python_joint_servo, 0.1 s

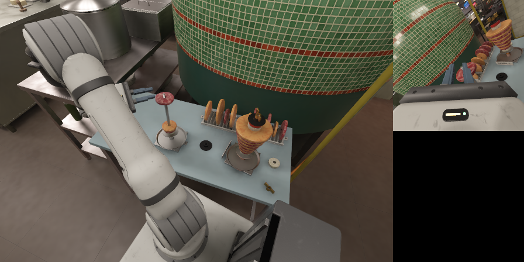R joints 19 38 110 -72 98 3, 400 -336 1118, -61 -79 -5, -64 53 -55, 19. Torso joints 560. Base. Head -61 50. Camera -39 83 1587, 31 -56 -77, -88 -48 0
arm.servo_j([0.325, 0.659, 1.926, -1.260, 1.703, 0.059])
arm.gripper.move(0.019)
torso.move(0.560)
base.move(0.000, 0.000, 0.000)
head.move(-1.066, 0.881)

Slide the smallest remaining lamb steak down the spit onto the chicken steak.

arm.servo_j([0.367, 0.664, 1.906, -1.268, 1.718, -0.319])
base.move(0.000, 0.000, -0.001)
head.move(-1.064, 0.881)
